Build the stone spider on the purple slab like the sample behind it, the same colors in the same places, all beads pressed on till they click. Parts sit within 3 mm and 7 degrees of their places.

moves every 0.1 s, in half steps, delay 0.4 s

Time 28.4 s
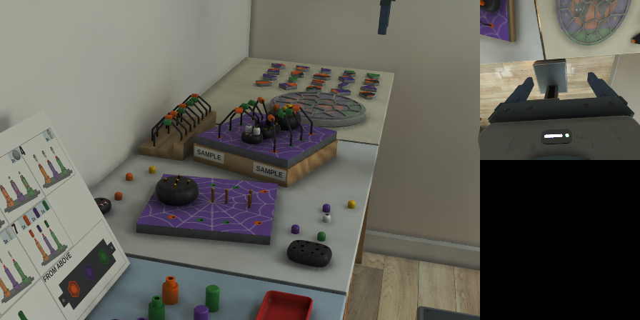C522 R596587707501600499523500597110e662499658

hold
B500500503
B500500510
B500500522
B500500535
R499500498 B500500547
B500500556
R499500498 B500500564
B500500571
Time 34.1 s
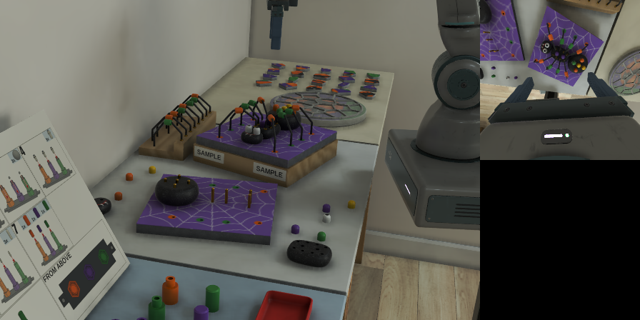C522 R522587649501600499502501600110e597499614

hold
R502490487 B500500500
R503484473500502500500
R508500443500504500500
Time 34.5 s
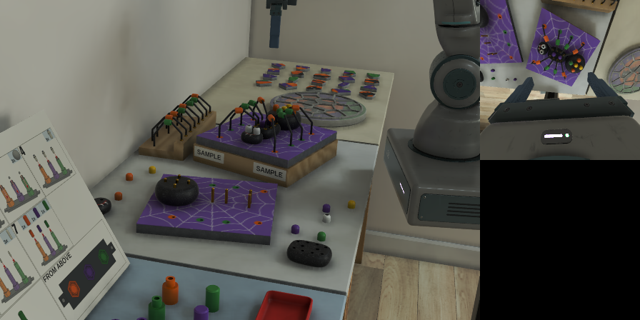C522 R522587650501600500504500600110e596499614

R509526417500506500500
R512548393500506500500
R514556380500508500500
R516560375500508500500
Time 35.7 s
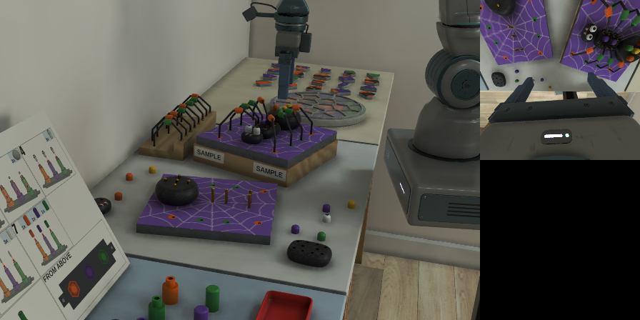C522 R528605604501600500515500599110e601497607

R517560377498508501500
R516560375498508501500
R516560375498510501500
R516560375500510500500
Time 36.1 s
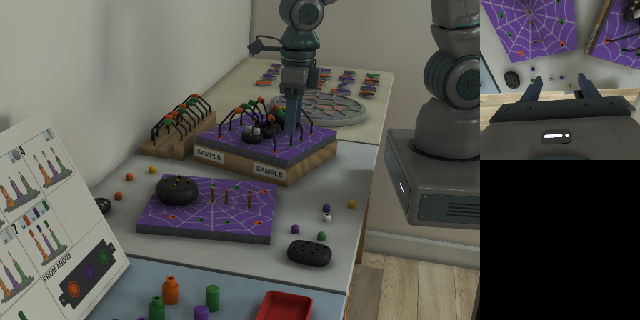C522 R532617579501600501521499598072e593499600

R515560378500508500500
R514556388498508501500
R512552402498508501500
R509548429
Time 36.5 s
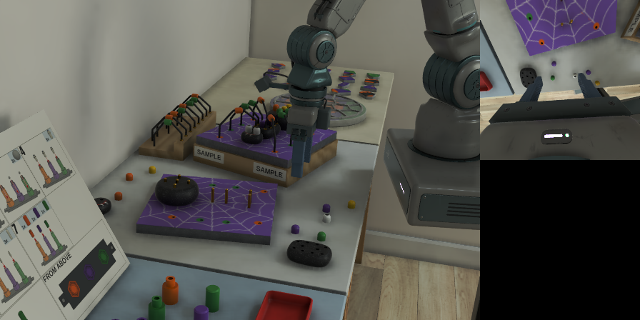C522 R535629555501600500527499596072e582505589

R506546453
R502536478
R502524495
R498512501
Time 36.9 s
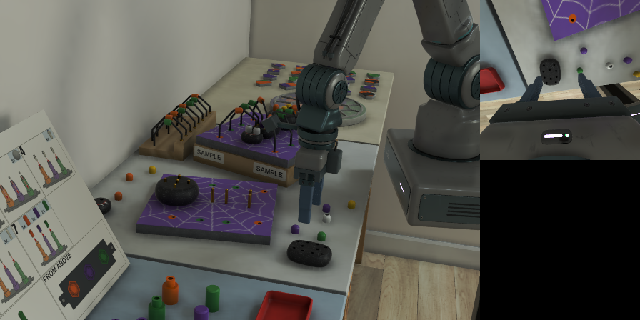C522 R538641532500600501533499595072e575513572

R499508503
hold
hold
hold
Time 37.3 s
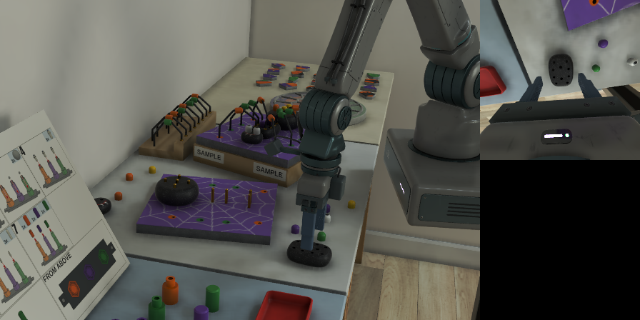C522 R539649526500600501533499594072e572519566

R499514503499502498500
R497528504499504498500
R497538504
R499536503
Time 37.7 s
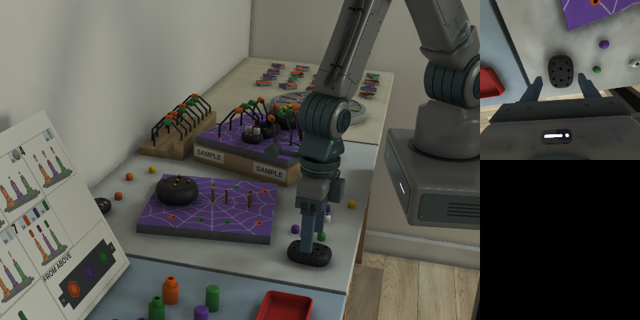C522 R539650526500600501533499594072e572519565

R501528502
R501518502
hold
R500502500
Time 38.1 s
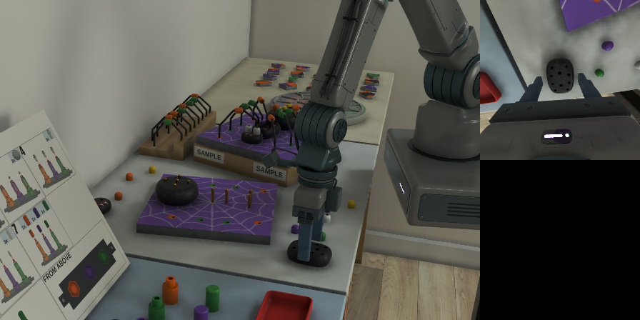C522 R538655527501600500535499594072e569522564

hold
R500500500500502500460
R500500500500502500460
R500500500500500500460
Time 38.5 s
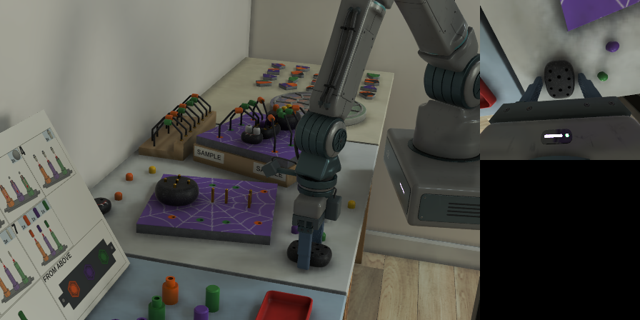C522 R539658527501600500535499594072e567524562

R500500500500500500490
R500500500500500500490
R500500500500500500490
hold
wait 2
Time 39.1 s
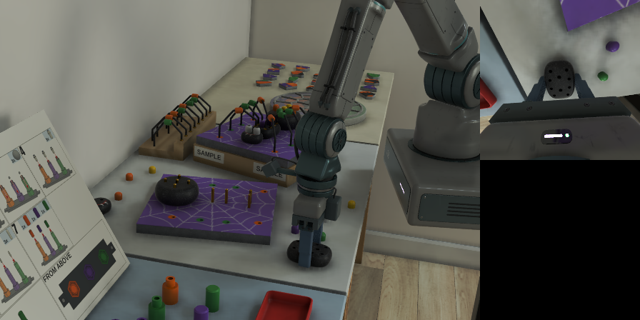C522 R538658527501600500536499593055e567524562

hold
R497482504
R492464511
R472452529498496501500
R454452553500492500500
R429458575500488500500
R418464588500484500500
R412470594500484500500
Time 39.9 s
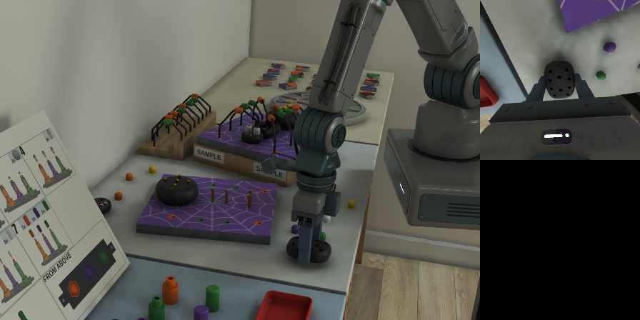C522 R538655527501600500535500594055e568522564

R411470595500484500500
R412470594500484500500
R412470594500484500500
R420474587500486500500
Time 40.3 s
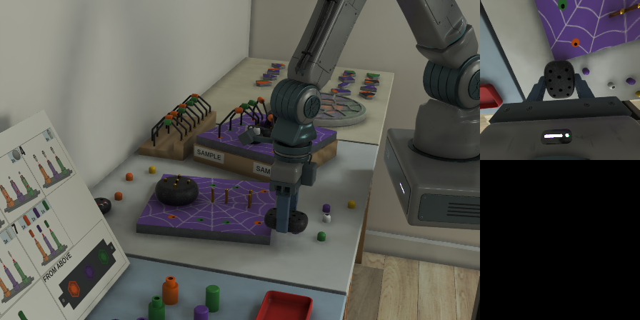C522 R526647540501600500528500596055e565518576

R431482574500488500500
R451498552501492502500
R468514533501494502500
R485520515
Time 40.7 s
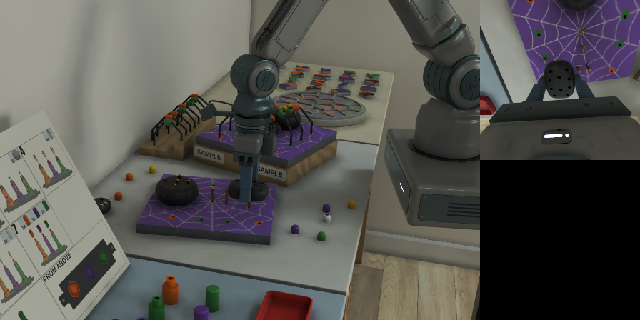C522 R508641559502600499517500599055e559518589

R495518507
R498512501
R500506500
hold
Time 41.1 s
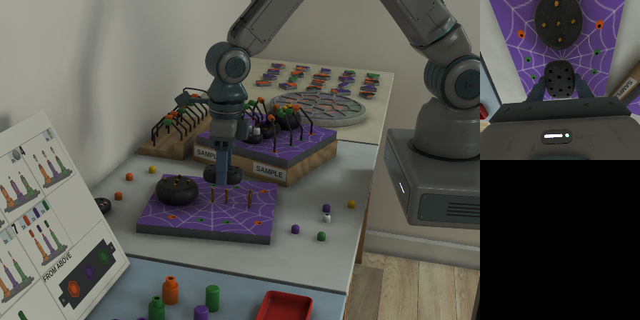C522 R497641570501600499510500599055e555521596

hold
hold
R501504502
R499508503
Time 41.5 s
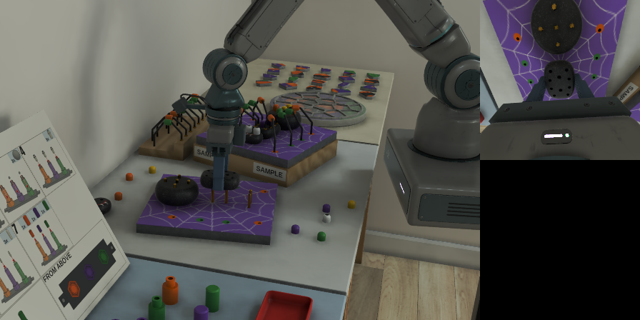C522 R496644571501600499510500600055e553522596

R499510503
R498508501
R501508502
R501510502
R500518500
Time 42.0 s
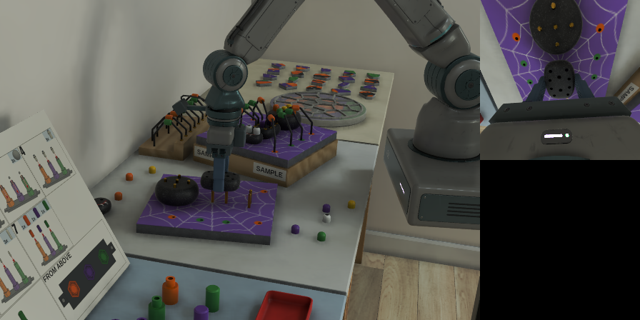C522 R496645571501600499510500600055e552523596

R502524499
R502528499
R500526500
R500520500
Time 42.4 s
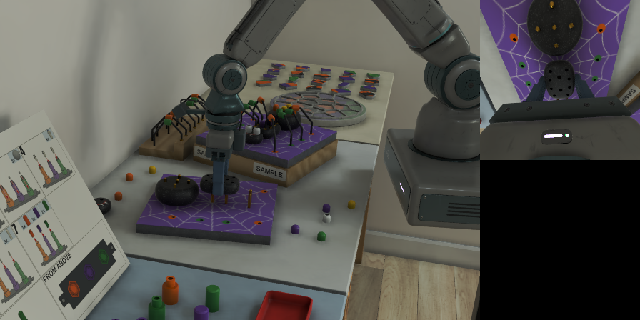C522 R496647572501600499510501599055e551524595

R500512500
hold
hold
R500504500500500500511
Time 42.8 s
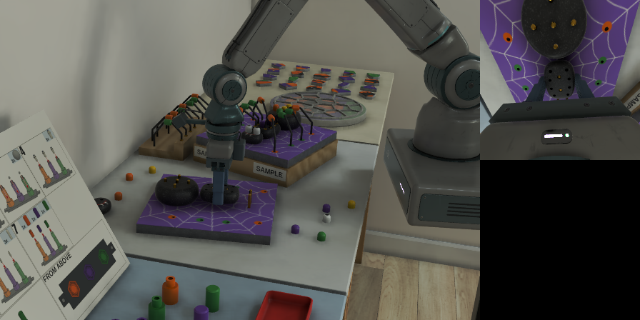C522 R496652571501600499510500599055e549527594

hold
hold
hold
R501498502
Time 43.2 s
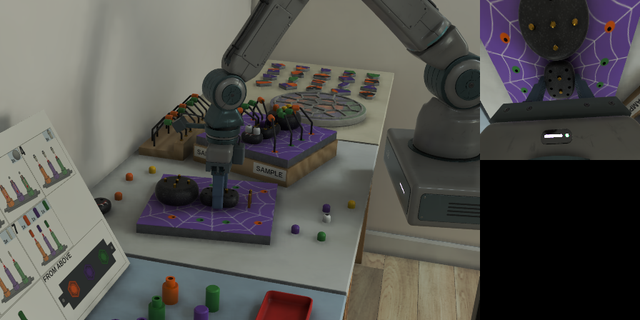C522 R496654571501600500510500600055e548527594

hold
hold
hold
R500492500
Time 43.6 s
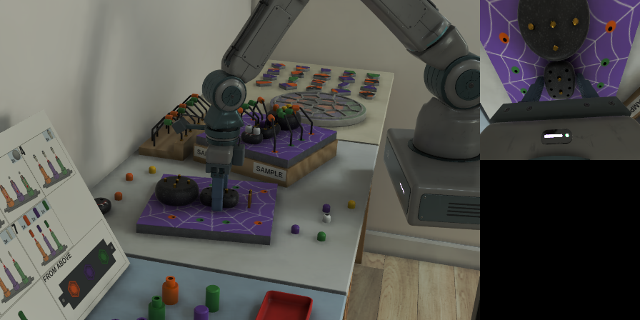C522 R496654571501600500510500600066e548528594

R500482500
R501470502
R498462501
R481448499499504503500
R459442495500510504500
R417454491503518510500
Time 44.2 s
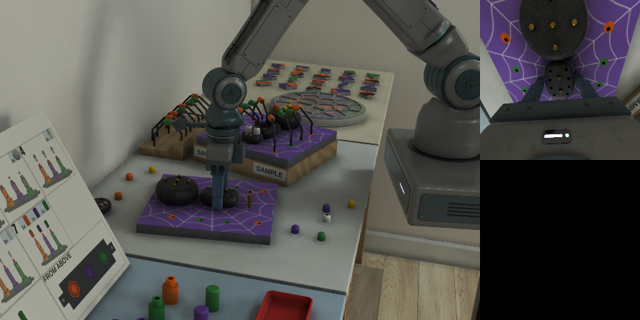C522 R496652571501600500510500600066e549527594

R384476488503524514500
R363492486504530516500
R356498488504532516500
R355500486507532517500
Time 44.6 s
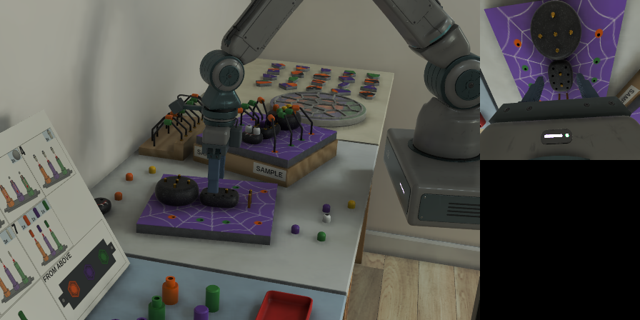C522 R493643571499600499513501599066e552523595

R355504486508530518500
R368510488507528517500
R385522490506524515500
R419538494506518511500
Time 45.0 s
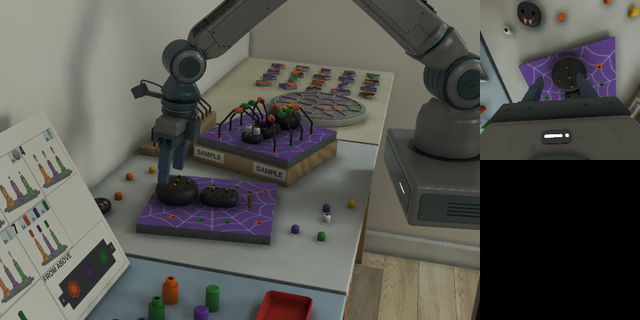C522 R468640569490599503531500595066e544533589

R452546496504510507500
R481540499
R494526501
R498516501
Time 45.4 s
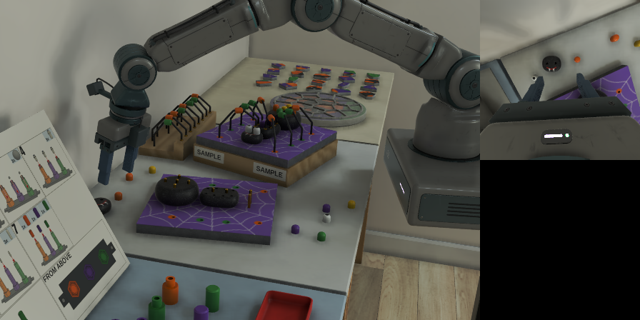C522 R441641566482598511549500587066e533556582

R500508500
hold
hold
hold
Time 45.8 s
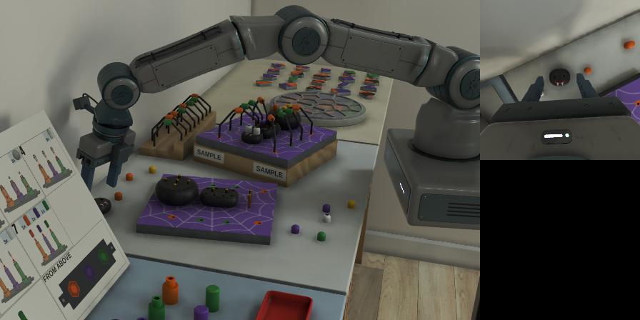C522 R435649566479597514553499585066e529568580

R502512499
R503526496500502500500
R503536496
R501534497
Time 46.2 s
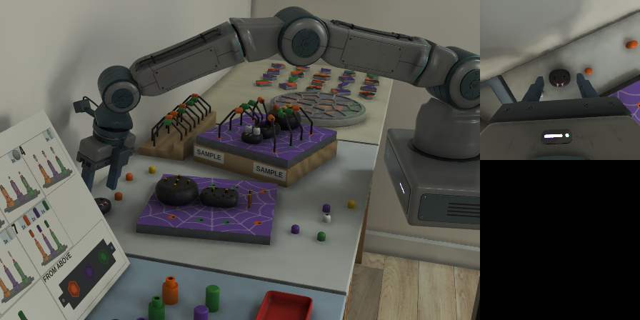C522 R435650566479597514553500585066e529569580

R500524500
R500516500
hold
hold
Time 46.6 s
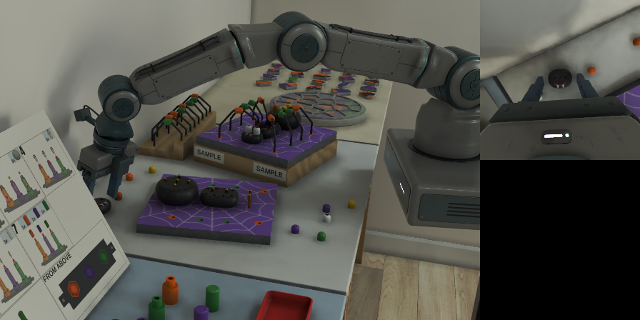C522 R436655565479597514554499584066e529571579

hold
R500500500500500500460
R500500500500500500460
R500500500500500500460
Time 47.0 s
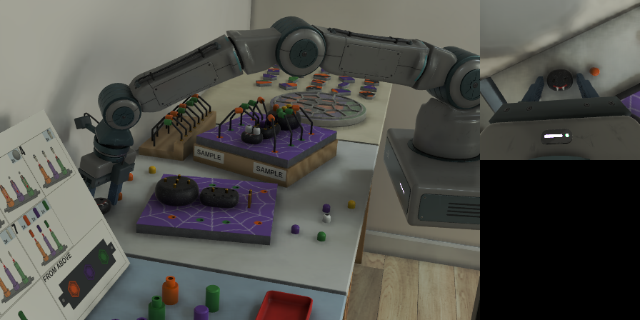C522 R436658565479597514554500584066e528573579

R500498500500500500490
R500498500500500500490
R500498500500500500490
hold
hold
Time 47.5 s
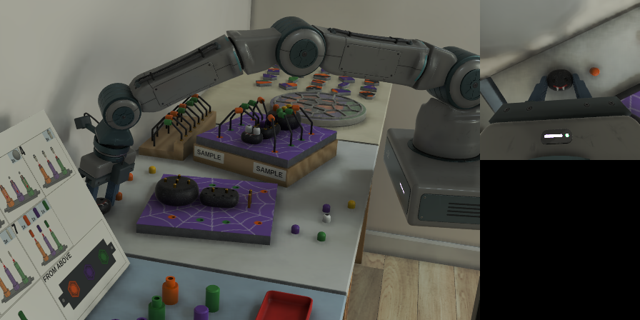C522 R436658565479597514554499584049e528573579

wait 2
R503480501
R507458501
R525432500500496500500
R548422504500492500500
R578428505500486500500e552360515
R604444507499482498500
R625466507501478497500
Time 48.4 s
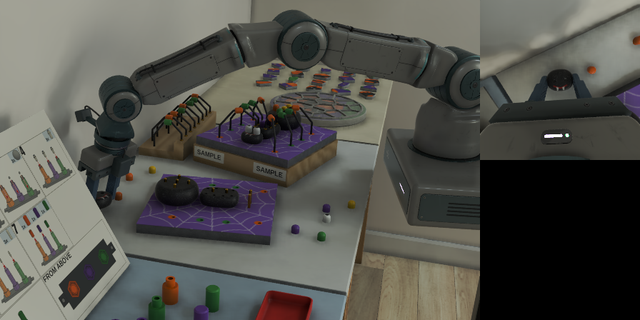C522 R436653565479597514554500584049e529570579

R636482510502476499500
R642492509502476499500
R642496509499476498500
R642498509499476498500
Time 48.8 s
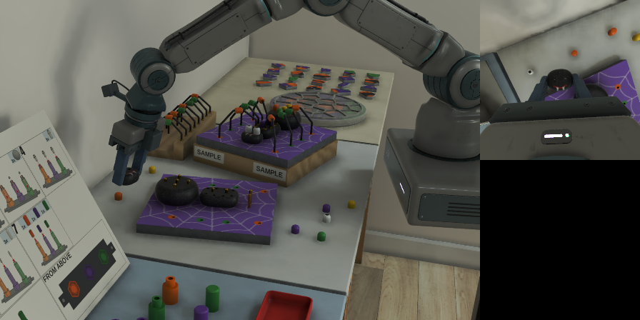C522 R453640566478597511545500589049e538545581

R640498510501476497500
R633498509501476497500
R619500510501480497500
R593510508501484497500
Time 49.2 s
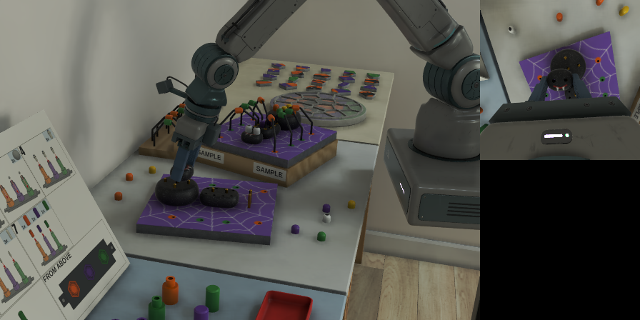C522 R480638568476597507529500596049e554524584

R564522504502490499500
R533528502500494500500
R514524501
R503514501
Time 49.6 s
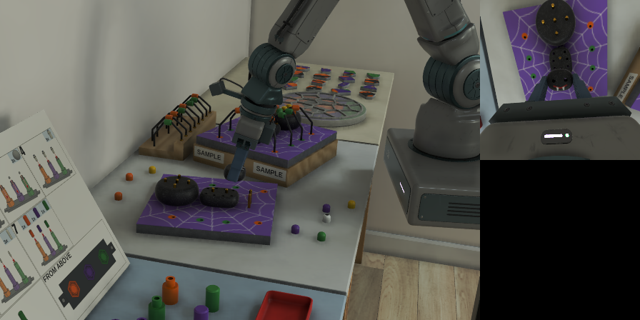C522 R506638570475597504514500599049e569512587

R498508501
hold
hold
R500500500
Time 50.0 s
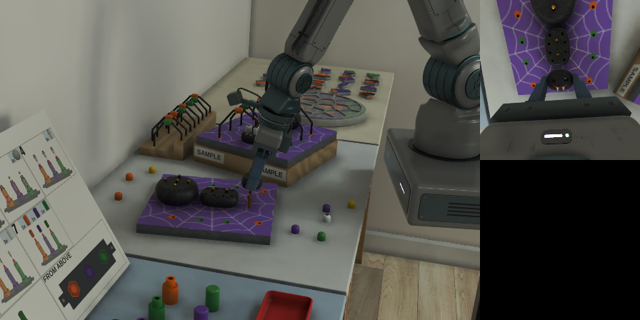C522 R512643570475597503510500599049e571511585

hold
hold
hold
R500504500
R500508500
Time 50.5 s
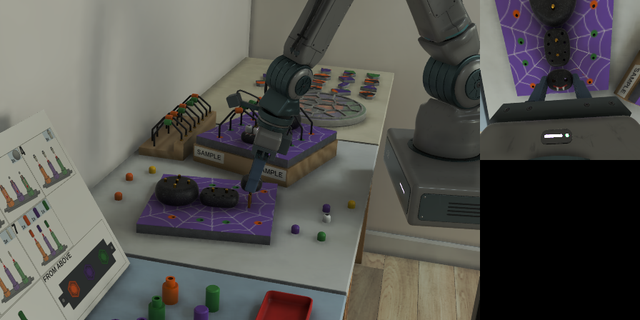C522 R512643570475597503510500599049e570512584

R500510500
R500510500
R500510500
R500510500
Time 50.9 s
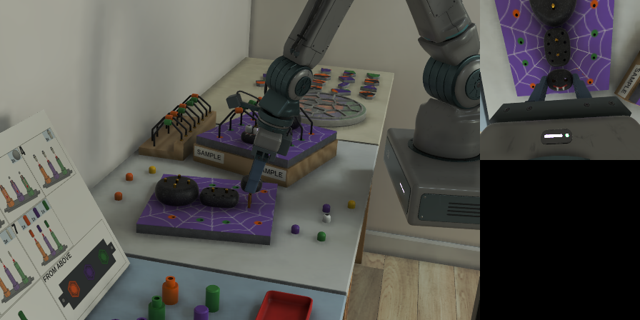C522 R512644570475597503510500599049e570512584

R500516500
R500522500
R500526500
R500524500
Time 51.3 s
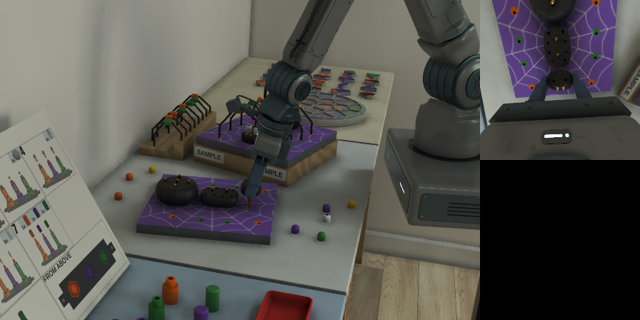C522 R512646570475597503510500599049e569513583

R500520500
R500514500
hold
hold
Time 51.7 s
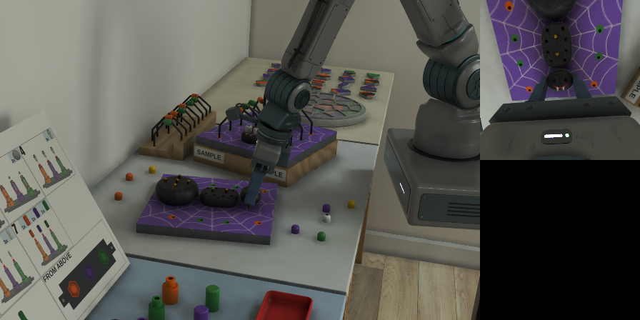C522 R512651570475597503510500599049e566515581

hold
R500502500500500500511
hold
hold
hold
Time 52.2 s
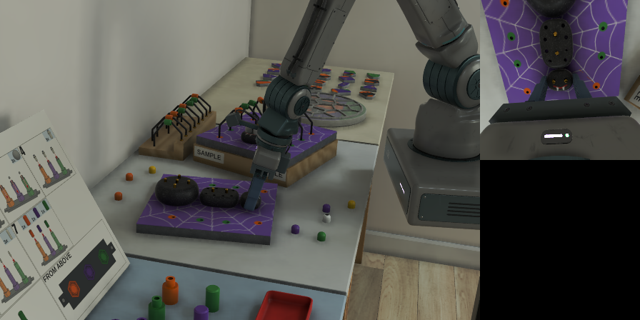C522 R512653570475597503510500599049e565517579

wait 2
R500492500
R500484500
R501474502
R503468501
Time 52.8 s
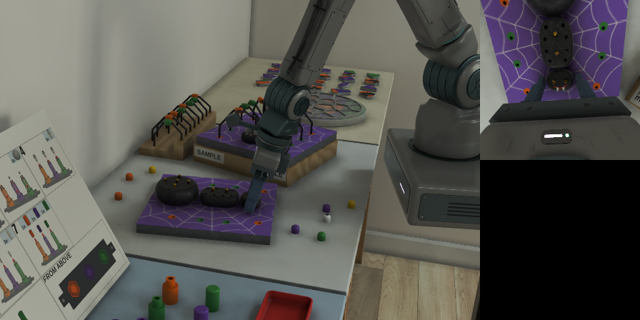C522 R512653570475597503510500599060e564517579

R515454499501494497500
R532446496499484494500
R566458491499468487500
R594480489501454481500
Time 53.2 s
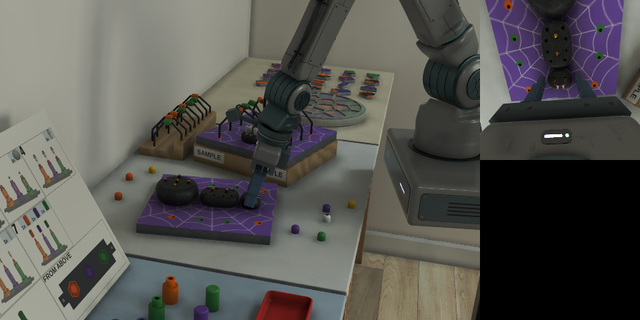C522 R512650570475597503510500599060e566516580

R616506487504446477500
R619518487504444477466
R611524490506448478500
R595526491507454483500
